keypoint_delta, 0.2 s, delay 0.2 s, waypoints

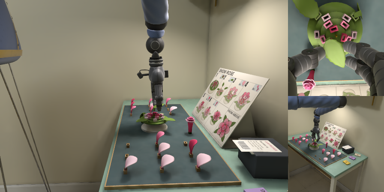R 62 245 864, 6 100 7, 0 -7 100, 32, tips 0 -30 176, 15 22 178, -15 27 178. Base. Camera 1174, 0 23 97, 100 2 0

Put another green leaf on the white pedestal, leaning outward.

R536503559505500521492501490t500510497i500493498m500493498 B500500501
